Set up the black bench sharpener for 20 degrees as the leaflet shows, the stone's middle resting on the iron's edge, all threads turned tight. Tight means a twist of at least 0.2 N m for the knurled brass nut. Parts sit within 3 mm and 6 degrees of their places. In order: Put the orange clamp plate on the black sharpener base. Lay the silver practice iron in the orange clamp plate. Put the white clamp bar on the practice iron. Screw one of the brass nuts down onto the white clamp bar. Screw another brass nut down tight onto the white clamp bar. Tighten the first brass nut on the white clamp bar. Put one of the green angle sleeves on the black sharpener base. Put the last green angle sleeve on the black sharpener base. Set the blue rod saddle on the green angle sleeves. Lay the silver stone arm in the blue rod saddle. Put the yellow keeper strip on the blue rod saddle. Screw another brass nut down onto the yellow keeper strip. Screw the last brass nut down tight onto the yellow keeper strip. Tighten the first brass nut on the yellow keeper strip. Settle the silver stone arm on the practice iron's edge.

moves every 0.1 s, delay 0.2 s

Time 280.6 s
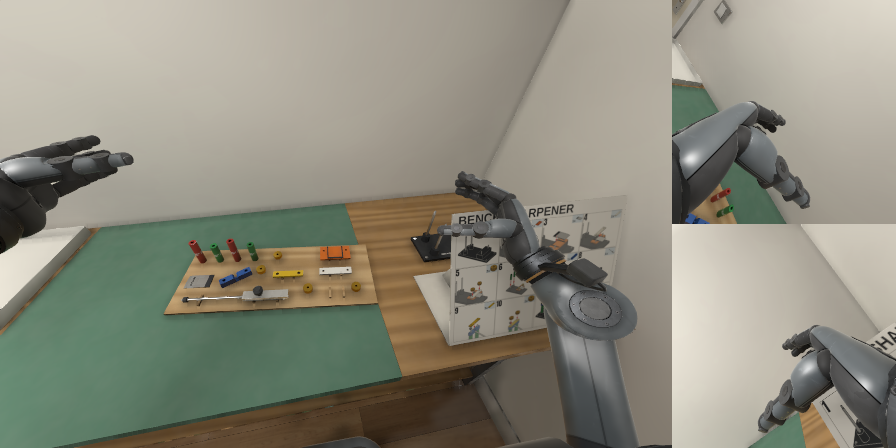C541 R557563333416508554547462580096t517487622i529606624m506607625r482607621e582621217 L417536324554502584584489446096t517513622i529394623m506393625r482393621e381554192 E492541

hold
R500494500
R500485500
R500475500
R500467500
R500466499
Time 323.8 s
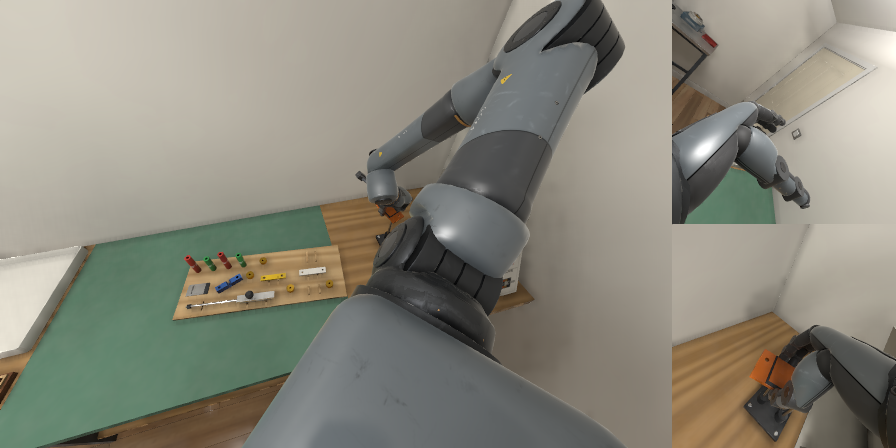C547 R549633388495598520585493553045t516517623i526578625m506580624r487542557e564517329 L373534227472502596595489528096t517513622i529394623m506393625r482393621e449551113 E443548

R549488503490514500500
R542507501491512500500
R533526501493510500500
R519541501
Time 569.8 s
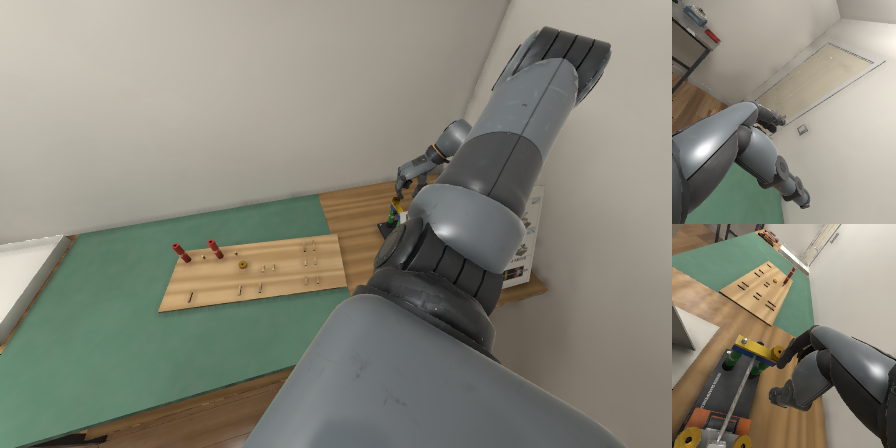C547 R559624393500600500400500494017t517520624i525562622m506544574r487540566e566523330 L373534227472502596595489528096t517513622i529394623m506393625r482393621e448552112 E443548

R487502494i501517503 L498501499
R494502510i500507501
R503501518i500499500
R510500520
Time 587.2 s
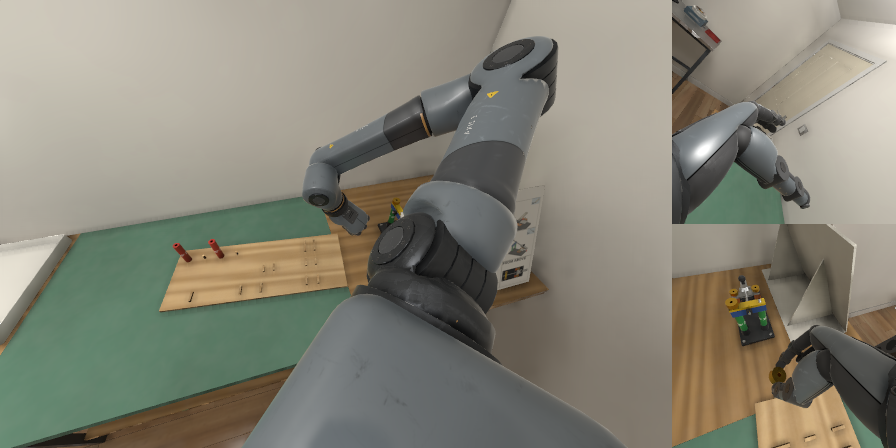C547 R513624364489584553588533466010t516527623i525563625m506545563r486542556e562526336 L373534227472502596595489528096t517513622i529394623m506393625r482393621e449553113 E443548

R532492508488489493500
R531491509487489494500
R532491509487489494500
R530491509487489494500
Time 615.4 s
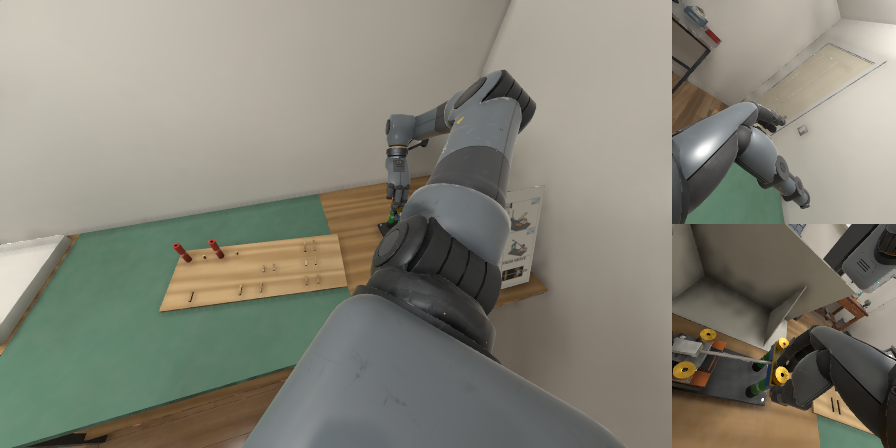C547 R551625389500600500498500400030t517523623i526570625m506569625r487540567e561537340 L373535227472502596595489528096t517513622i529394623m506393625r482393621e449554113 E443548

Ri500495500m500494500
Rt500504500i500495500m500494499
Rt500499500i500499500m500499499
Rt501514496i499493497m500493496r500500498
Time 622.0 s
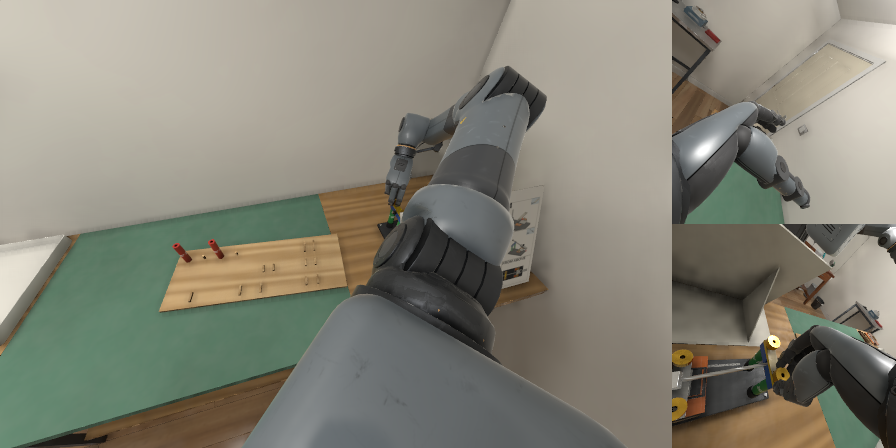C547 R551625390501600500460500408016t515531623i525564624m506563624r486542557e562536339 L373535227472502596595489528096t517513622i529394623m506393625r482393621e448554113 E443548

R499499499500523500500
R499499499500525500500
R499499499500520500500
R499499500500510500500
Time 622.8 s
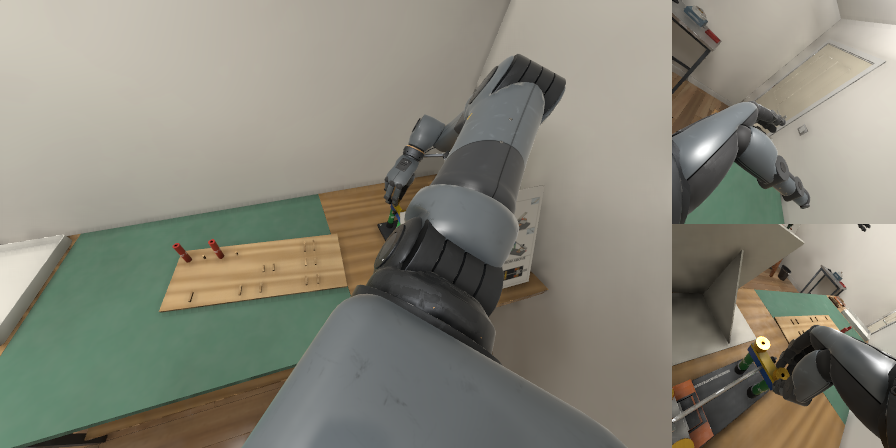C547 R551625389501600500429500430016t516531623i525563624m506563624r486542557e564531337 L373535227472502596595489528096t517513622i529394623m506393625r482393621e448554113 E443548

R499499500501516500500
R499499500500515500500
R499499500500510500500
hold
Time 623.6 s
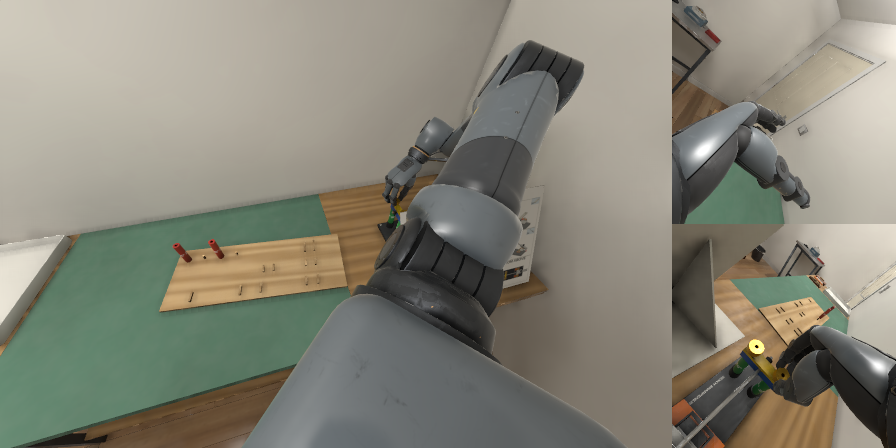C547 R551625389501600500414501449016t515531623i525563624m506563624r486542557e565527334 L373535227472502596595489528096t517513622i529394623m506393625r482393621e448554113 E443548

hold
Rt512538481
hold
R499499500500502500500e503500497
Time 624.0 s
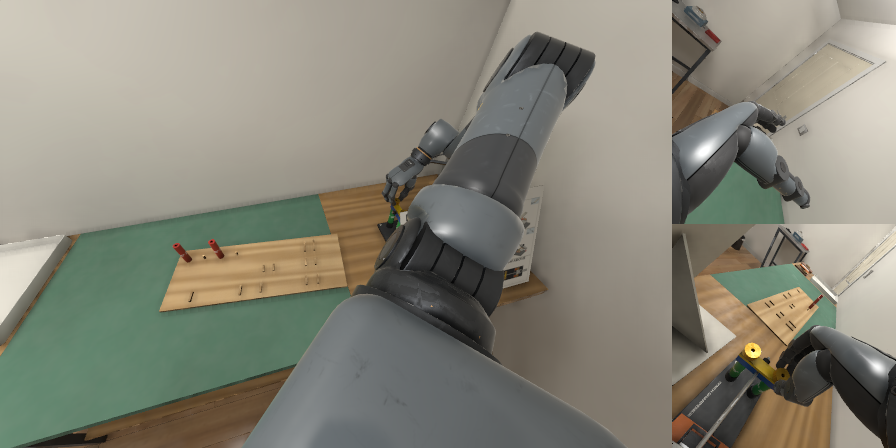C547 R551625389500600500407500463016t514531623i525563624m506563624r486542557e565525333 L373535227472502596595489528096t517513622i529394623m506393625r482393621e448554113 E443548

R499499500500506500500
R498499500500509500500
R499499500500507500500
hold
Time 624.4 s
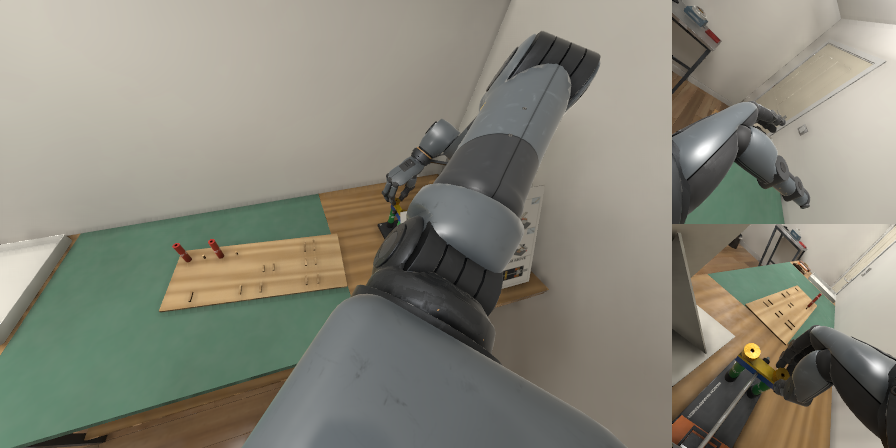C547 R551625389500600500406500466016t515531623i525563624m506563624r486542557e566525332 L373534227472502596595489528096t517513622i529394623m506393625r482393621e448554113 E443548

hold
Rt510529488i499486495m500486494
Rt504511497i500495498m500495498
Rt500499500i500501500m500501500
Rt500499500m500501500
Rt500499500i500502500m500502500
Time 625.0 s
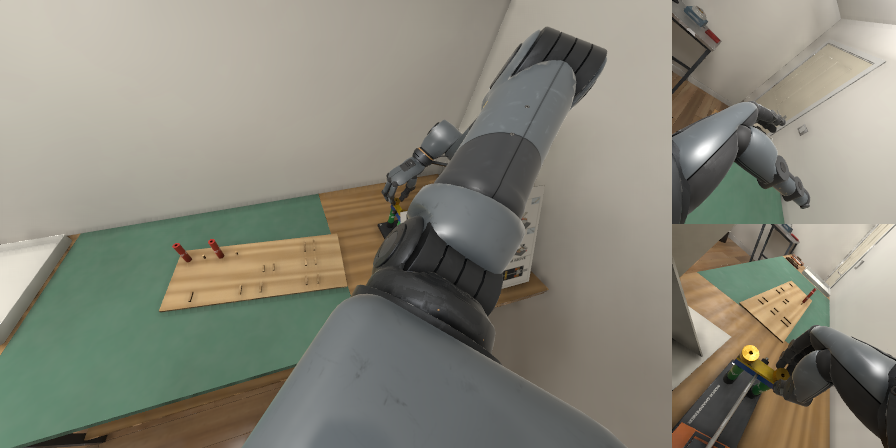C547 R551625389500600500404500471017t515530623i525563624m506563624r486542557e566524332 L373534227472502596595489528096t517513622i529394623m506393625r482393621e448554113 E443548

Rt500499500i500502500m500502500
R500500500t501495499i501506500m500506500r500499502
Rt502491499i501510500m500508500r500499505
Rt502493500i501507500m500506500r500499505
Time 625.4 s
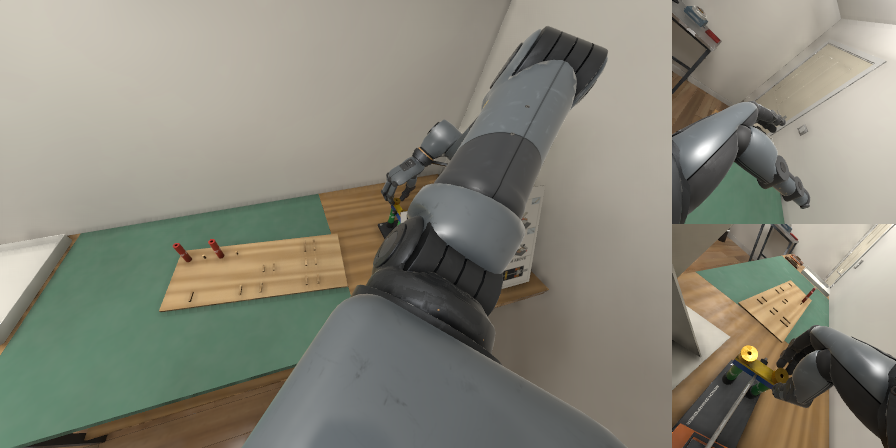C547 R551625389500600500404500472023t514527623i525566624m506566624r486542557e567524331 L373534227472502596595489528096t517513622i529394623m506393625r482393621e449554113 E443548

Rt501497500i500502500r500499506
Rt501500501r500499505
Rr500499504
hold
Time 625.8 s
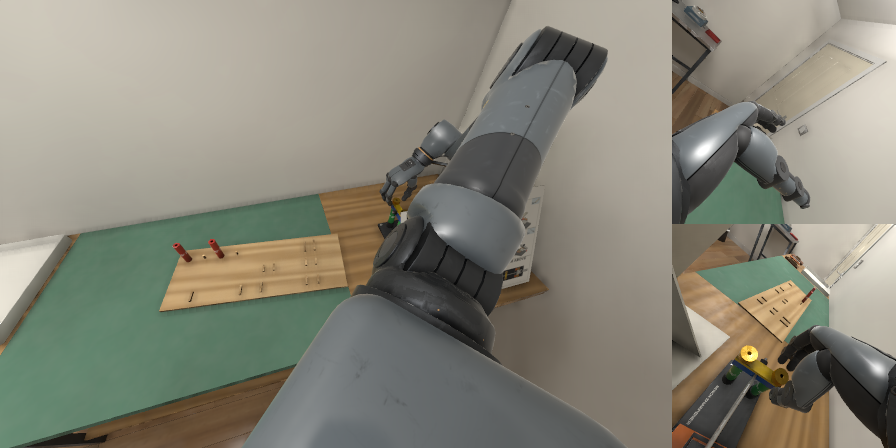C547 R551625389500600500404500472037t516520623i526573624m506573624r487541563e567524332 L373534227472502596595489528096t517513622i529394623m506393625r482393621e449554113 E443548

Rr500500501
Rr500500501
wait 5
R500494500
R500488500
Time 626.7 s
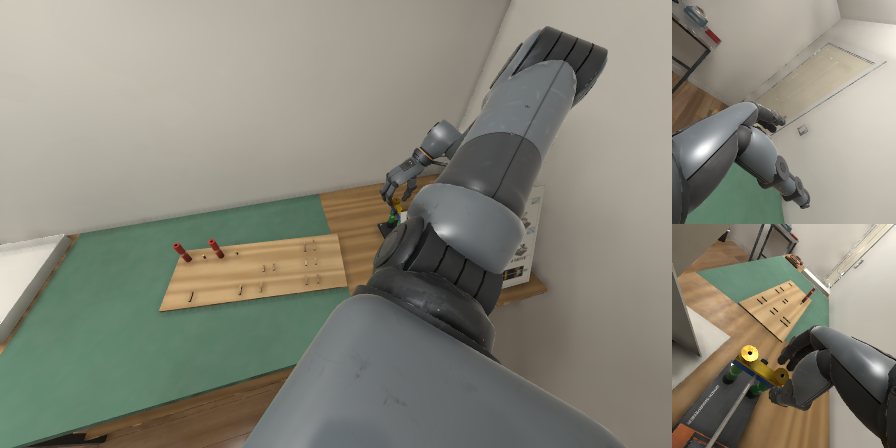C547 R551625389500600500404500472036t517520624i526573624m506573624r487540567e567524332 L373534227472502596595489528096t517513622i529394623m506393625r482393621e449554113 E443548

R500482500
R500479499
R500478499
R500481500
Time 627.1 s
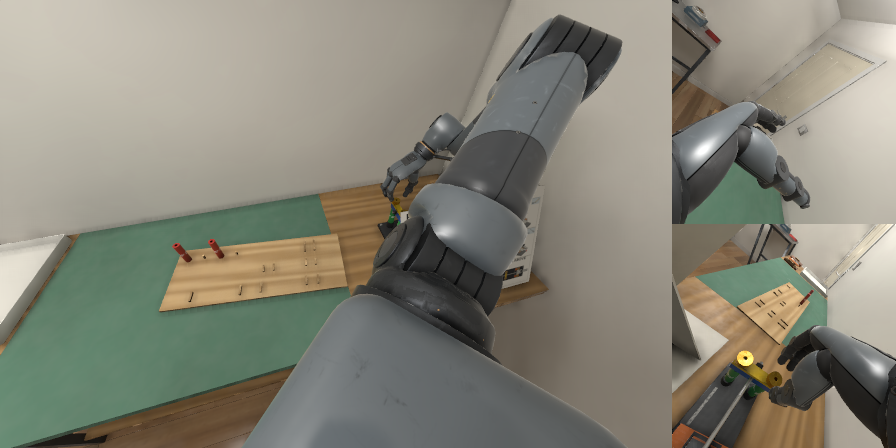C547 R551619389500600500404500472036t517520624i526573624m506573624r487540567e567521330 L373534227472502596595489528096t517513622i529394623m506393625r482393621e449554113 E443548

R500489500
R500497500
hold
hold
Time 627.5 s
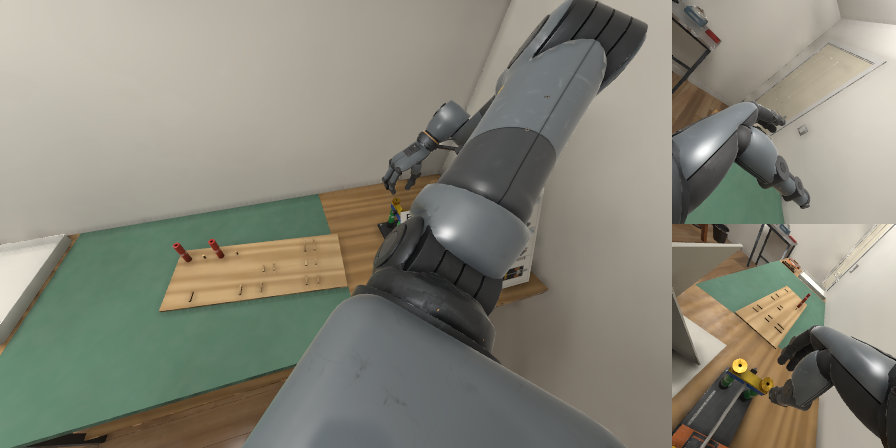C547 R551612389500600500404500472036t517520624i526572624m506573624r487540567e567517327 L373534227472502596595489528096t517513622i529394623m506393625r482393621e449554113 E443548

Rt500499500i500502501
Rt500493501i501510502m500492496
Rt500481501i502520502m500479480
Rt500472499i502524500m500473462
Rt500474497i502522497m500481458
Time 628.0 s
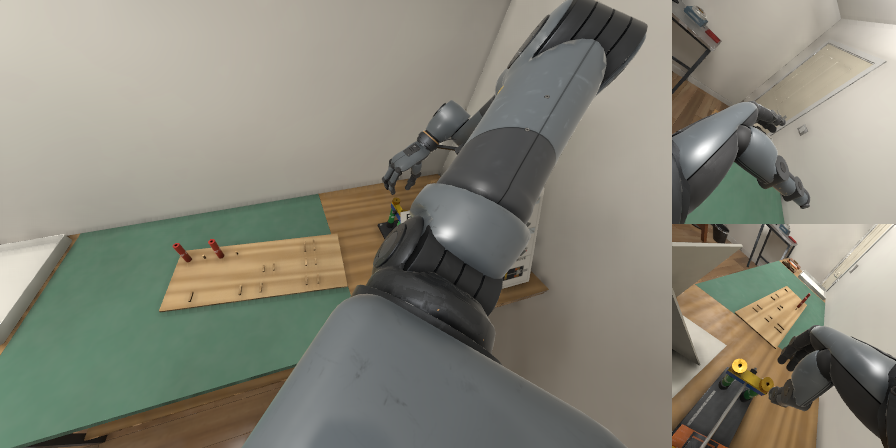C547 R551612389500600500404500472039t517518624i526576625m506571623r487540567e567517327 L373534227472502596595489528096t517513622i529394623m506393625r482393621e449554113 E443548

hold
Rm500498490
Rm500500496
Ri500501500m500500498
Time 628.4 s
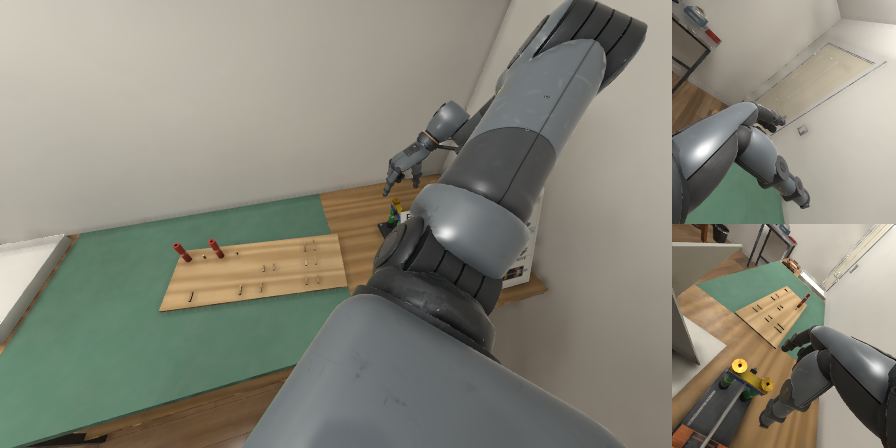C547 R551612389500600500404500472068t517489623i529603624m506544579r487540567e567517327 L373534227472502596595489528096t517513622i529394623m506393625r482393621e449554113 E443548

hold
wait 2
R503491500502497499500t500505502i499489502
R506484500503494498500t500511502i498484502
R509488500505491497500t500511502i498485501
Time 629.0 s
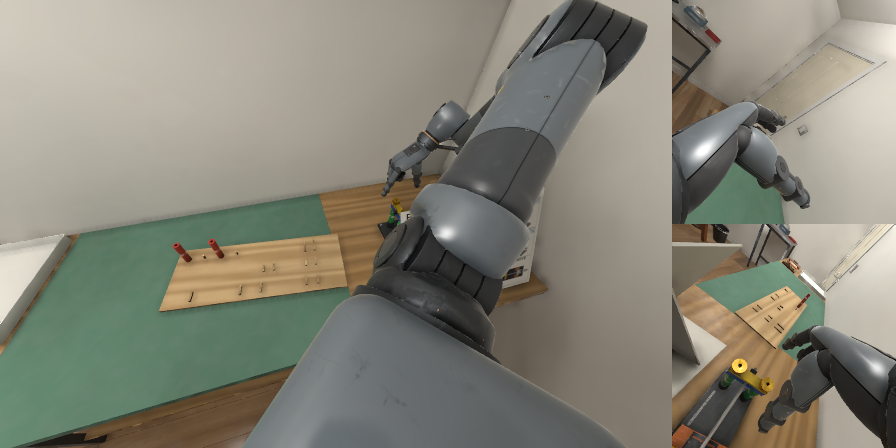C547 R551612389500600500404500472072t517487622i529605623m506544575r487540567e567517327 L373534227472502596595489528096t517513622i529394623m506393625r482393621e449554113 E443548

R512496500506488496500t500511501i499489500
R514503500507486495500t500511500i499490500
R516506501507486494500t500509500i499489500
R516506500506485493500t500509500i499490500
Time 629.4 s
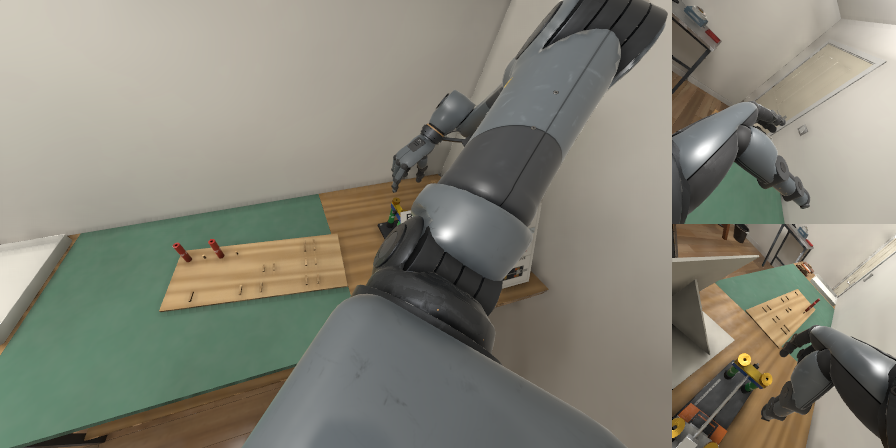C547 R555608390504600507409507459051t517499624i527588625m506544575r487540567e567515325 L373534227472502596595489528096t517513622i529394623m506393625r482393621e449554113 E443548

R516505500505485493500t500510500i500496500
R517504500503484493500i500495500
R517503501502484493500t500507500
R517501502500484493500t500499499i499494499
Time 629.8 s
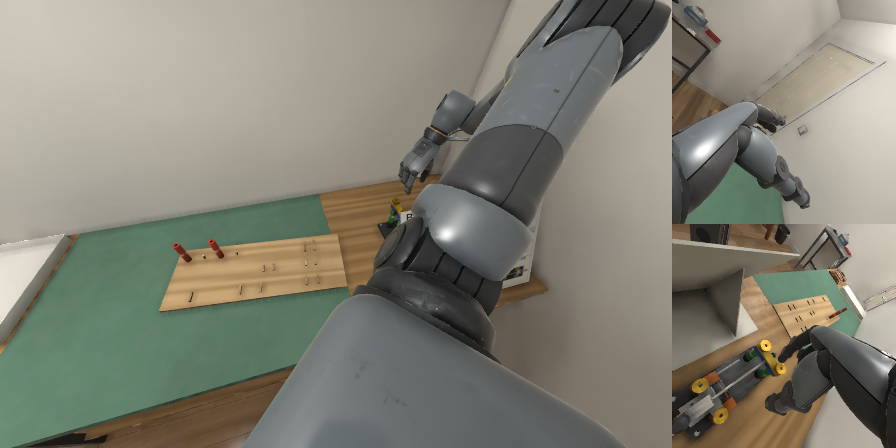C547 R562610390510598519422520441033t517510624i526576625m506544575r487540567e566514325 L373534227472502596595489528096t517513622i529394623m506393625r482393621e449554113 E443548

R517501501499484493500t501514498i499483496m500500498r500500498
R518501501498484493500t500503500i500501500m500500499r500501500
R518500502498485492500t501509499i500496499r500500499
R517502501497485492500t500497501i501509502m500500501r500500501
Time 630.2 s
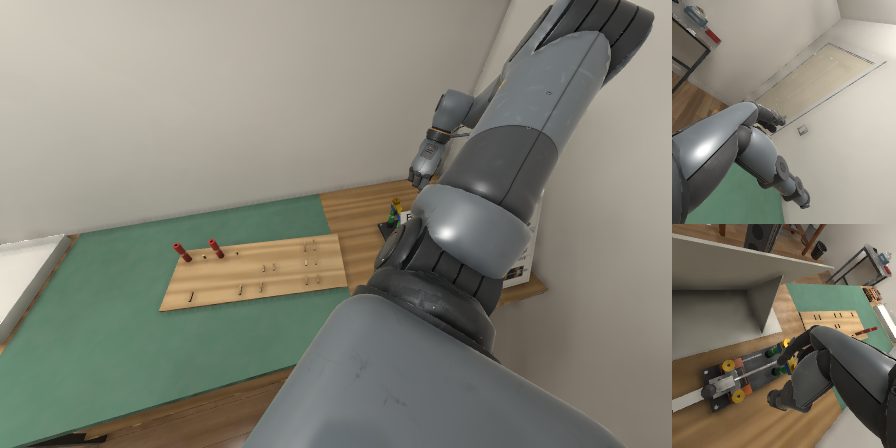C547 R570611391515596523441527424023t517517623i525568624m506544575r487540566e566516327 L373534227472502596595489528096t517513622i529394623m506393625r482393621e449554113 E443548

R517505501496484493500
R517509502494485494500
R517513503493485494500i500502500
R517516503492485494500
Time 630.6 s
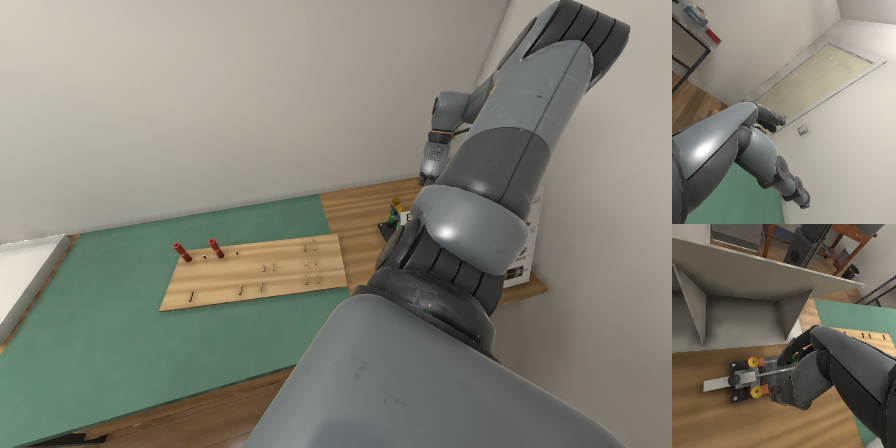C547 R578612392520595523465529411020t517521624i526571625m506544575r487540566e565518330 L373534227472502596595489528096t517513622i529394623m506393625r482393621e449554113 E443548

R517519502492486495500
R516521502491487495500
R515522502491487496500
R513523502492488497500
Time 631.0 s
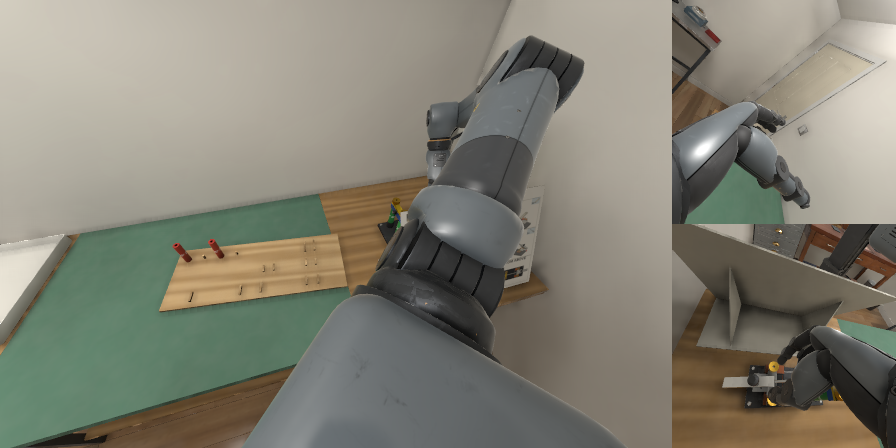C547 R586619393524596517488520403023t517519624i526573625m506544575r487540567e564528335 L373534227472502596595489528096t517513622i529394623m506393625r482393621e449554113 E443548

R510522502494491497500
R506518501496495498500
R503514500498497499500
R502508500
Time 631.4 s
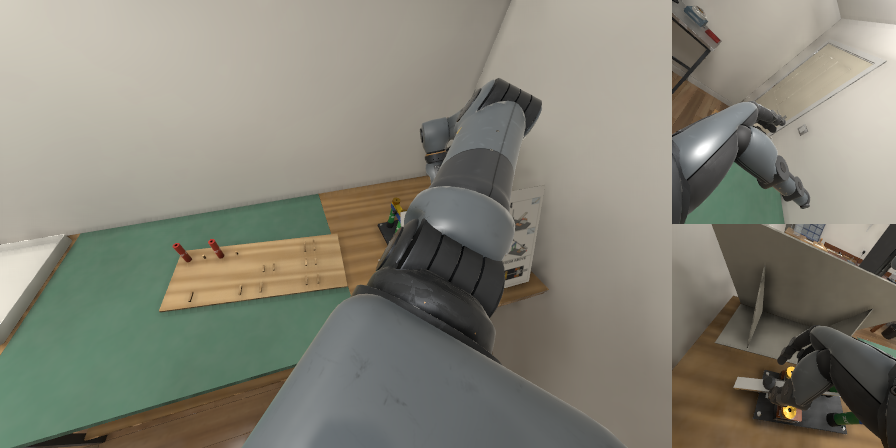C547 R592629393526596509506508400023t517519624i526573625m506544575r487540567e564540340 L373534227472502596595489528096t517513622i529394623m506393625r482393621e449554113 E443548

R501504500
hold
hold
hold
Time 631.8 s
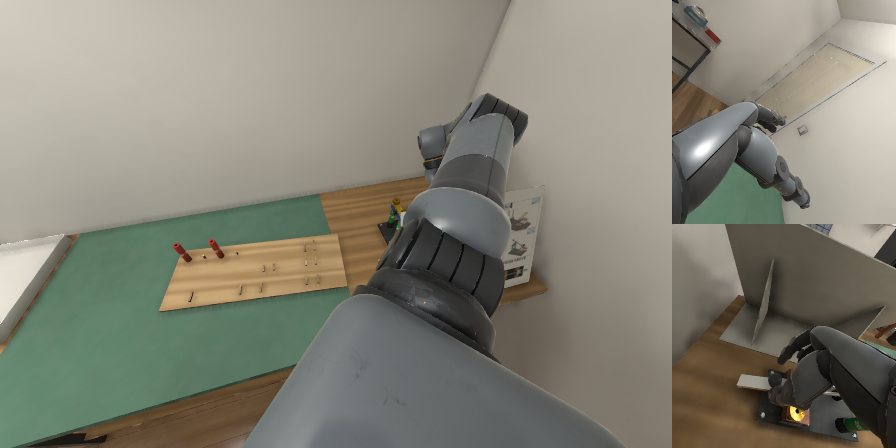C547 R593633394527596508509506401023t517519624i526573625m506544575r487540567e563545341 L373534227472502596595489528096t517513622i529394623m506393625r482393621e449554113 E443548

R500508499
R500516498501500500500
R500517498
R500512499
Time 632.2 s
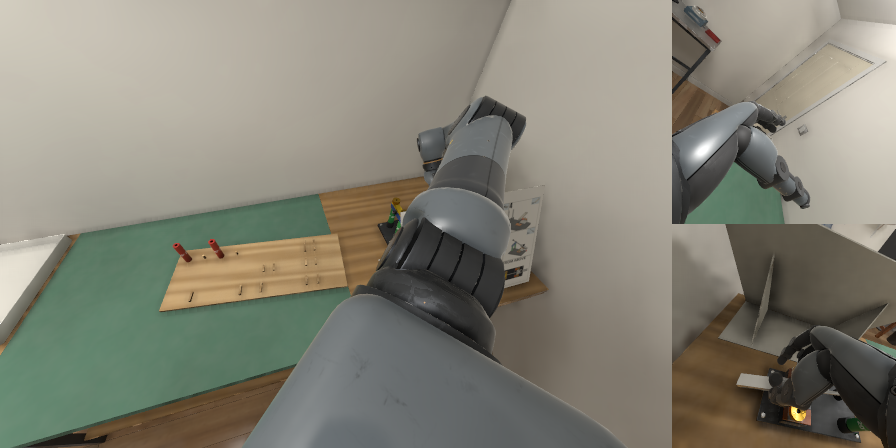C547 R593636393527596508509506401023t517519624i526573625m506544575r487540567e563546341 L373534227472502596595489528096t517513622i529394623m506393625r482393621e449554113 E443548

R500507500
R500503500
hold
R500501500
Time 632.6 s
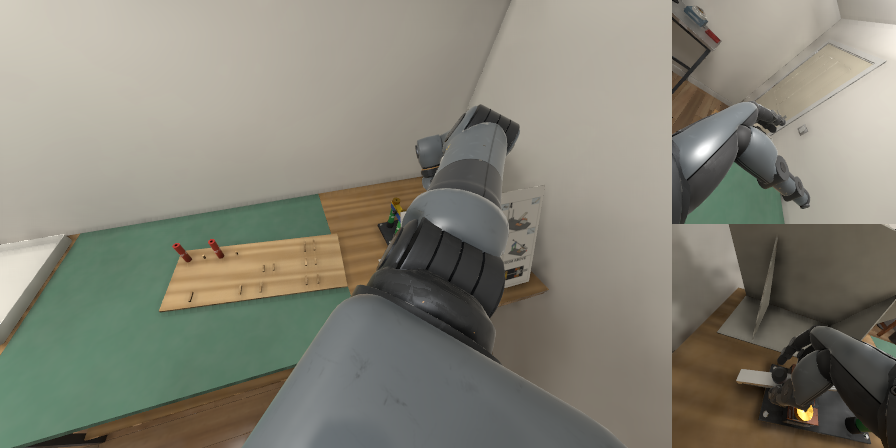C547 R593640393527596509509507401023t517519624i526573625m506544575r487540567e563549341 L373534227472502596595489528096t517513622i529394623m506393625r482393621e449554113 E443548

hold
hold
hold
Rt500507500i500495500
hold
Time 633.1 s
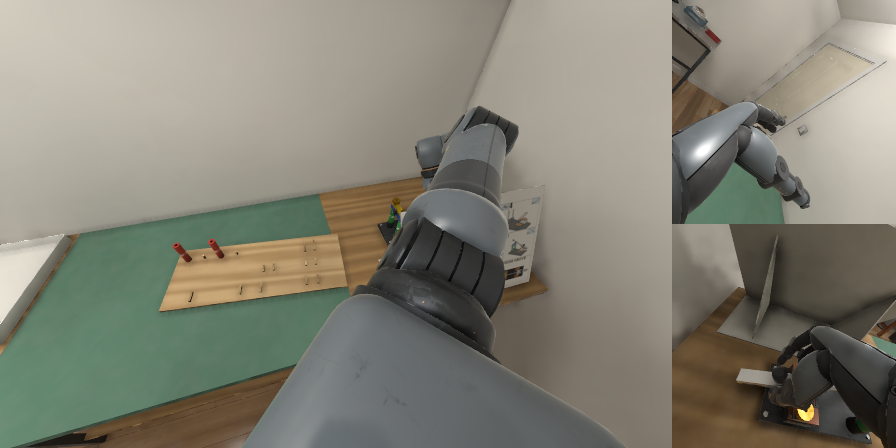C547 R593641393527596509509507401023t517519624i526573625m506544575r487540567e563549342 L373534227472502596595489528096t517513622i529394623m506393625r482393621e449554113 E443548

Rt500507500i500495500
Rt500506500i500495500
Rt499505500i499495500
Rt499506500i499495500
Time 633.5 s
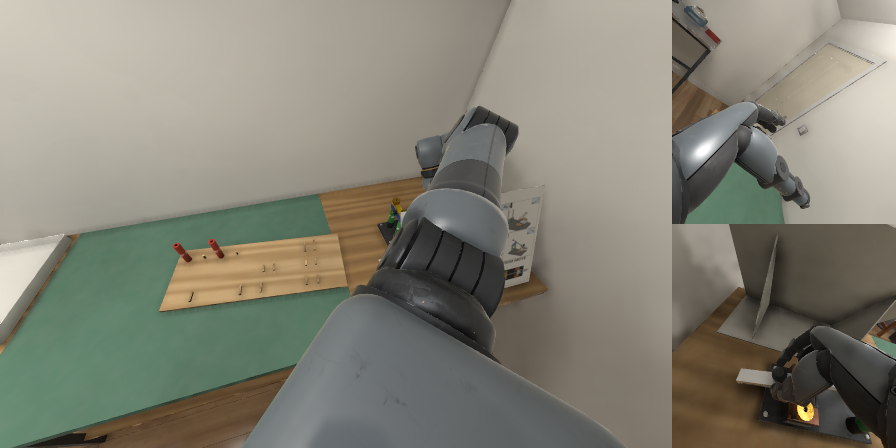C547 R593641393527596509509507401013t517526624i525568625m506544575r487540567e563549342 L373534227472502596595489528096t517513622i529394623m506393625r482393621e449554113 E443548

Rt500502499i500499499
Rt501506498i500495498
Rt501509497i499491497m500500497r500500497
Rt501512497i499489497
Rt501511497m500500497r500500497
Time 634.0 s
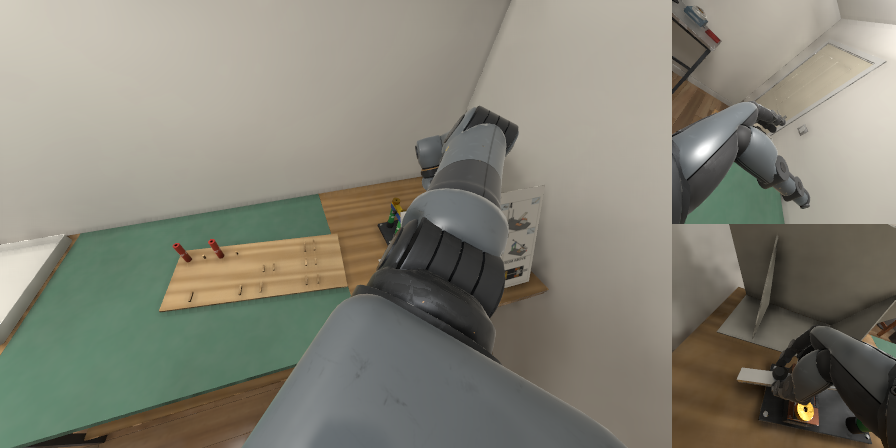C547 R593641393527596509509507401009t517530624i525565625m506544575r487540567e563549342 L373534227472502596595489528096t517513622i529394623m506393625r482393621e449554113 E443548

Rm500500497r500500497
Rm500500497r500500497
Rm500500497r500500497
hold
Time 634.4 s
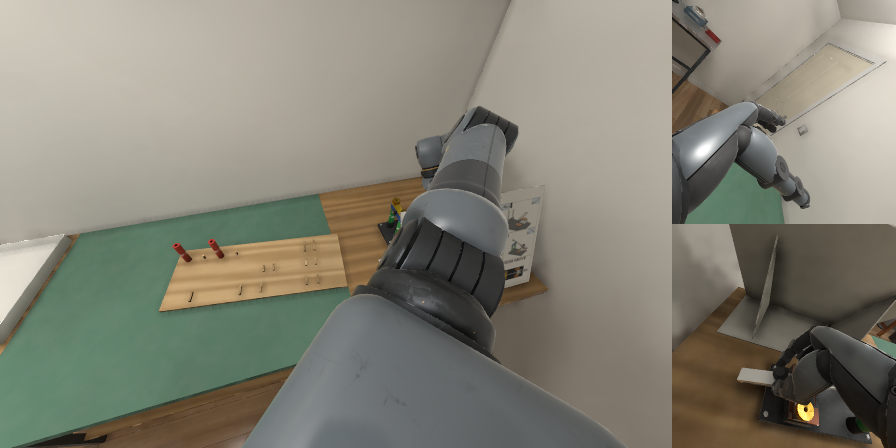C547 R593641393527596509508507401008t517530624i525564625m506544570r487540562e563550342 L373534227472502596595489528096t517513622i529394623m506393625r482393621e449554113 E443548

R499499500m500500497r500500497
R497498500
R495498500
R495498499m500500497r500501499
R497498499
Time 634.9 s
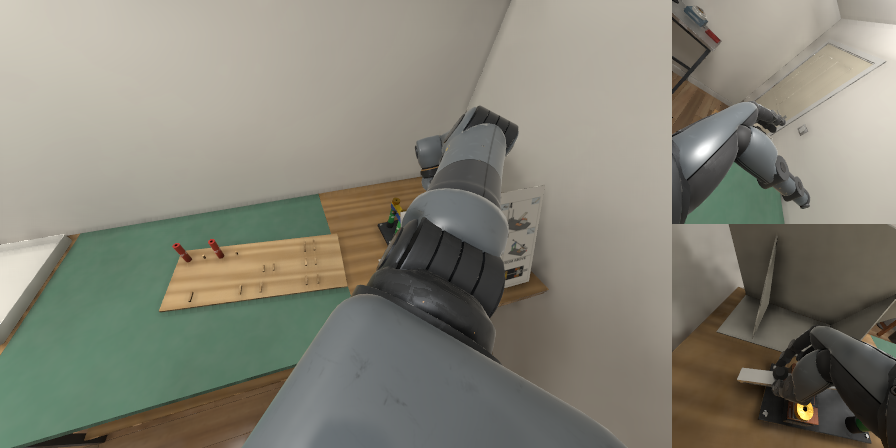C547 R592641393527596509508507401008t517530624i525564625m506544567r487540559e563549342 L373534227472502596595489528096t517513622i529394623m506393625r482393621e449554113 E443548

R498499500
R499499500t502510497m500501499r500501499
hold
hold
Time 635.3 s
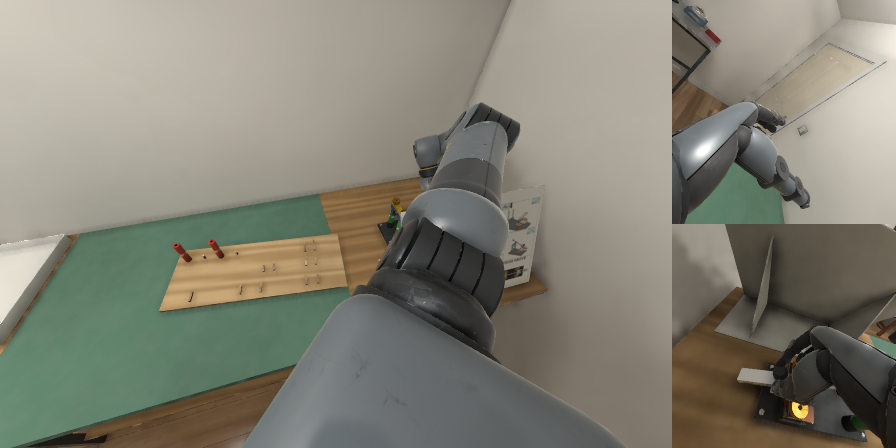C547 R591640393527596509509507401007t516530623i525564625m506544564r487541558e563548342 L373534227472502596595489528096t517513622i529394623m506393625r482393621e449554113 E443548

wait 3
Rt501505499i500495499
Rt499500500i500499500
Rt500499500i500501500
Rt500498500i500502500
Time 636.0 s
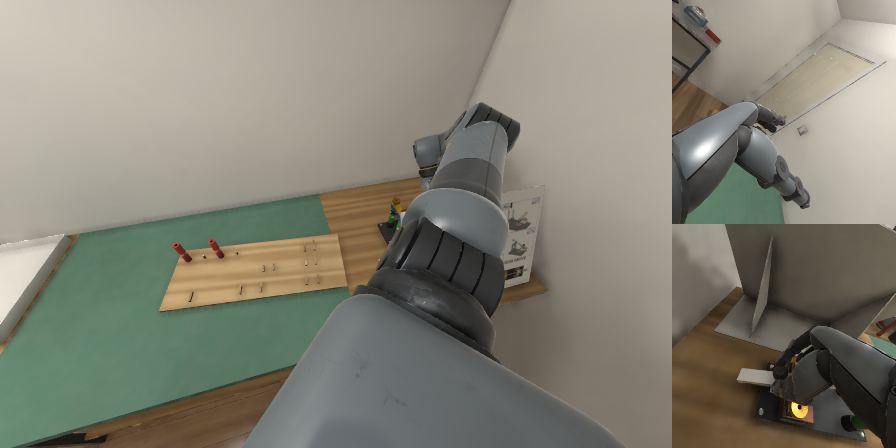C547 R591640393527596509509507401009t517530623i525565625m506545563r487542557e563548342 L373534227472502596595489528096t517513622i529394623m506393625r482393621e449554113 E443548

Ri500502500
Rt500498500i500503500
Rt501492500i501507500m500499504r500499504
Rt500492500i500505500m500498507r500498506
Ri500504500m500498507r500499507
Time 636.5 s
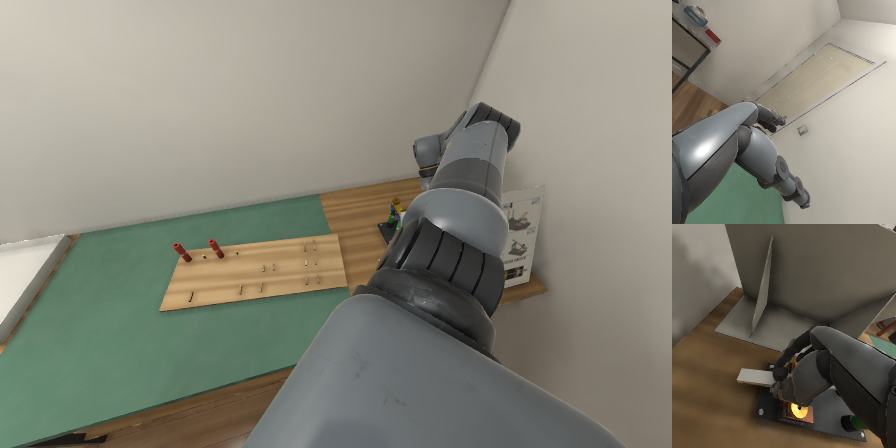C547 R591640393527596509509507401013t516527624i525568625m506545563r487542557e563548342 L373534227472502596595489528096t517513622i529394623m506393625r482393621e449554113 E443548

Rm500500506r500499506
Rt500499500m500501505r500500504
hold
hold
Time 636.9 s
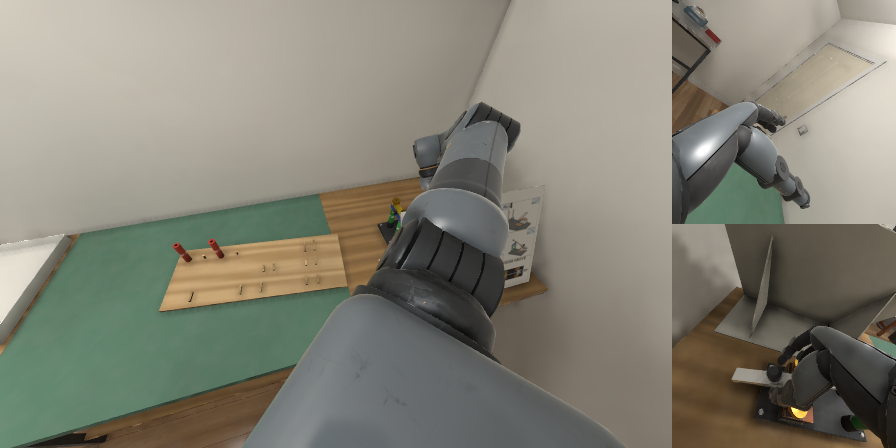C547 R591640393527596509509507401022t516520624i526573625m506543572r487540565e563548342 L373534227472502596595489528096t517513622i529394623m506393625r482393621e449554113 E443548

Rm500500501
hold
hold
R503501500
R506501501
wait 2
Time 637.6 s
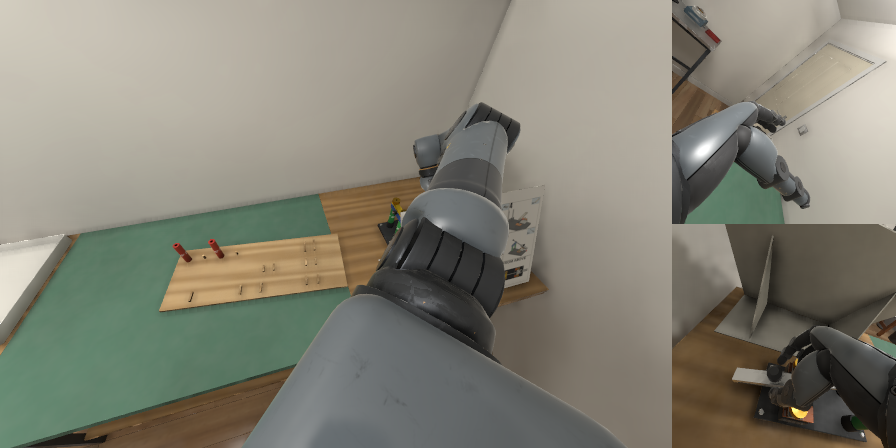C547 R591640393527596509509507401023t516519624i526573625m506544575r487540566e563548342 L373534227472502596595489528096t517513622i529394623m506393625r482393621e449554113 E443548

hold
R500500500t501503500i500497500
Rt500505500i499495500
Rt500505500i499495500
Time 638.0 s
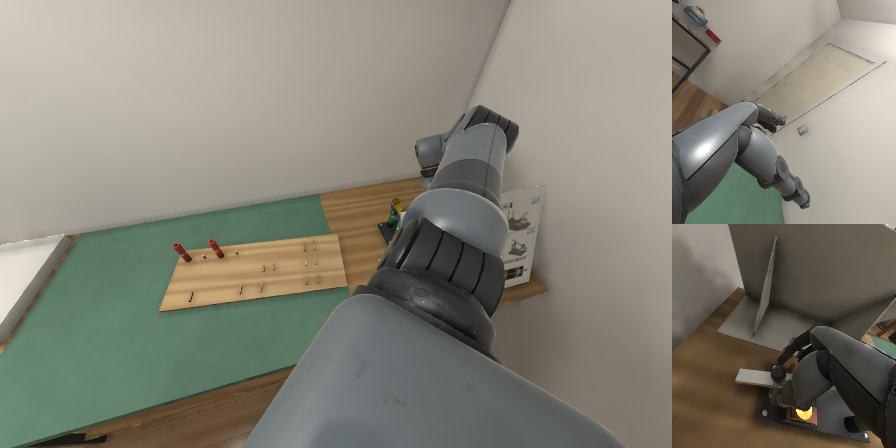C547 R593640393527596509509507401023t516520624i526573625m506544575r487540566e563549342 L373534227472502596595489528096t517513622i529394623m506393625r482393621e449554113 E443548

Rt500505500i500495500
Rt500504500i499495500
Rt500504500i499495500
Rt500504500i500494500
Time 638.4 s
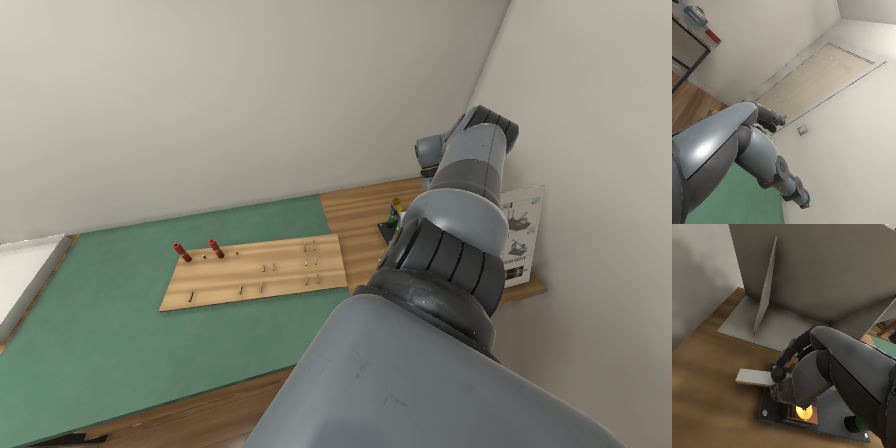C547 R593640393527596509509507401014t517525624i525567625m506544575r487540566e563549342 L373534227472502596595489528096t517513622i529394623m506393625r482393621e449554113 E443548

Rt500504500i500499500
Rt501502499i500496498
Rt501506498i500492497m500500498r500500498
Rt501510497i499488496m500500497r500500497
hold
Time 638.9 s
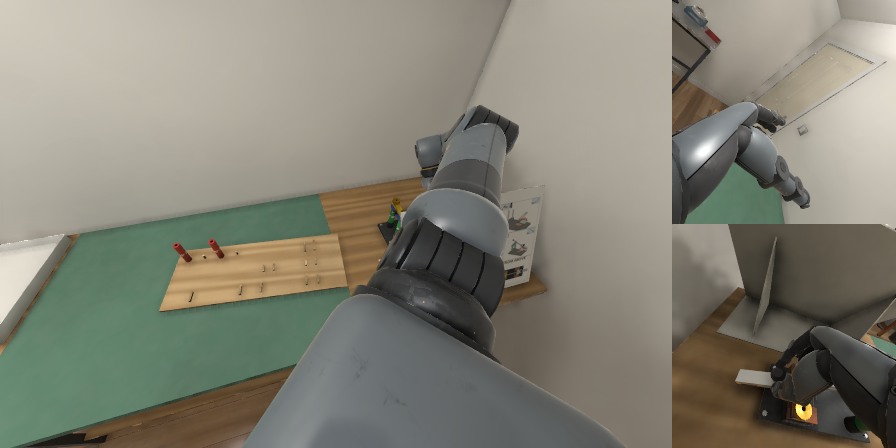C547 R593640393527596509509507401010t517528624i525564625m506544575r487540566e563549342 L373534227472502596595489528096t517513622i529394623m506393625r482393621e449554113 E443548

Ri499490497m500500497r500500497
Rm500500497r500500497
Rm500500497
Rm500500497r500500497
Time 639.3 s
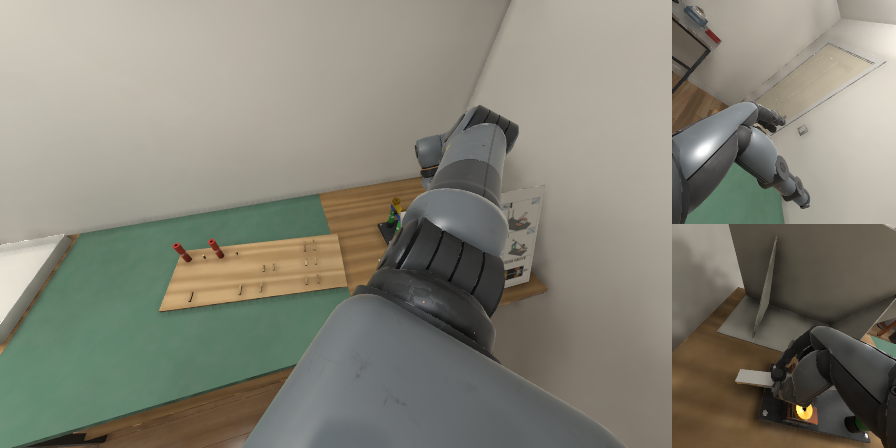C547 R593640393527596509509507401009t516528623i525563624m506544572r487540563e563549342 L373534227472502596595489528096t517513622i529394623m506393625r482393621e449554113 E443548

hold
Rm500500497r500501497
R498499499
R496498498m500500497
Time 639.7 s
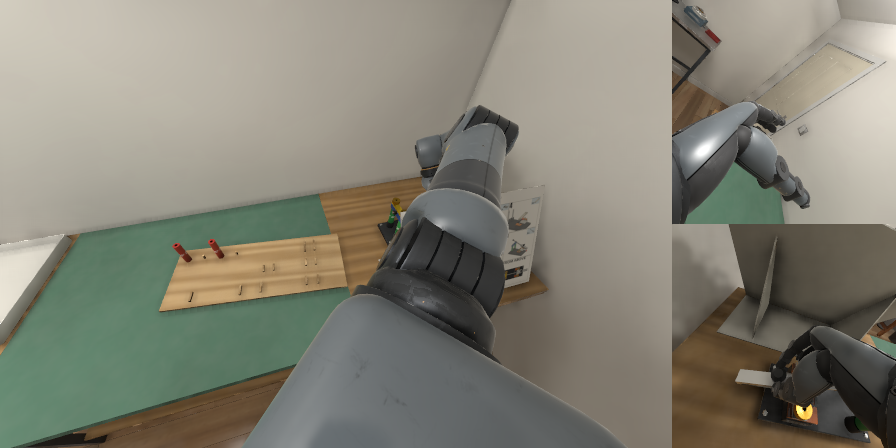C547 R593640393527596509509507401009t516528623i525563625m506544568r487540559e563549342 L373534227472502596595489528096t517513622i529394623m506393625r482393621e449554113 E443548

R496498498r500501499
R496498499499500500500
R497499499m500501499r500501499
hold
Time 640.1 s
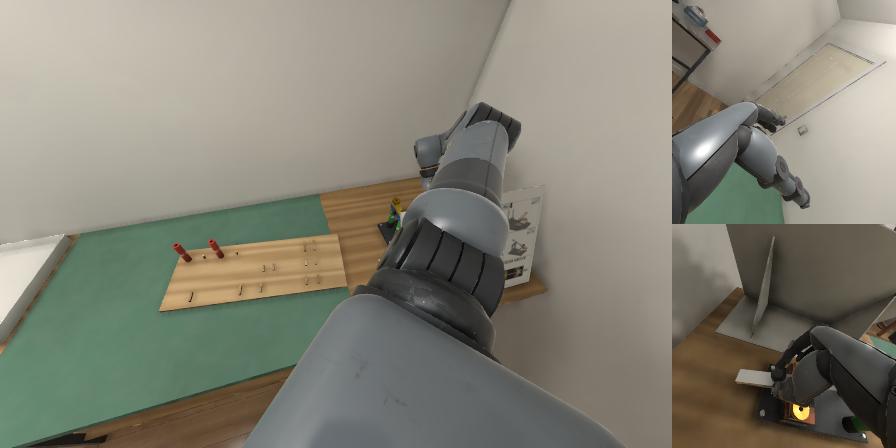C547 R592640393527596509509507401009t516528623i525563625m506544565r487542557e563548341 L373534227472502596595489528096t517513622i529394623m506393625r482393621e449554113 E443548

R499499499
hold
hold
R500500500
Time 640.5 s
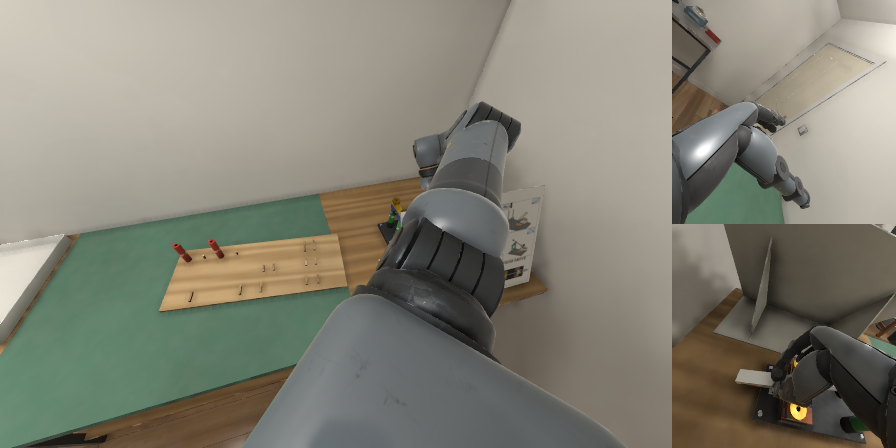C547 R591640392527596508509506401009t516528623i525563625m506545564r486543556e563548341 L373534227472502596595489528096t517513622i529394623m506393625r482393621e449554113 E443548

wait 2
Rt501505499i500495499
Rt501500500i500499500
Rt500499500i500501500
Rt500498500i500501500
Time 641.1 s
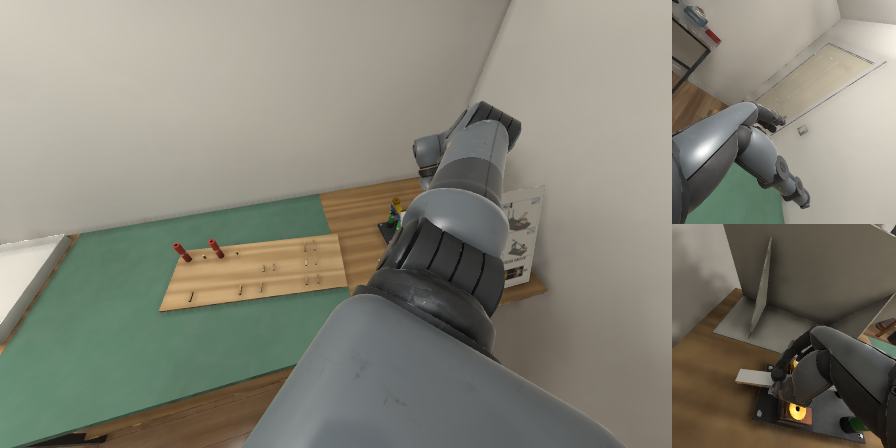C547 R591640392527596508509506401010t516528623i525563625m506545564r486543556e563548341 L373534227472502596595489528096t517513622i529394623m506393625r482393621e449554113 E443548

Rt500498500i500502500
Rt500497500i500502500
Rt500494500i501508500m500499504r500499504
Rm500500506r500498506
